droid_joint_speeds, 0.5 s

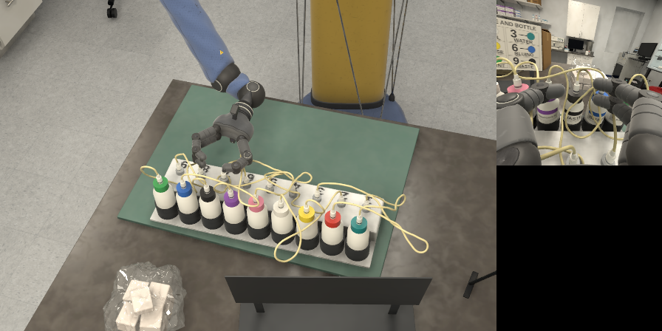R joints 101 38 -147 100 38 -75 -173, 1010 -357 190, 96 -29 -5, -28 -95 9, 45, tips 0 -34 159, 15 31 161, -15 34 162. Torso joints 785. Base. Camera 2120 -38 1548, -63 -13 -77, -10 99 -8

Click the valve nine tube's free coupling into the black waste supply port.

[0.01, 0.00, 0.00, 0.03, 0.00, -0.01, 0.00, 0.11, 0.000, -0.092, 0.021, 0.000, 0.061, 0.021, 0.000, 0.050, 0.020, 0.000, 0.000, 0.000, 0.000]
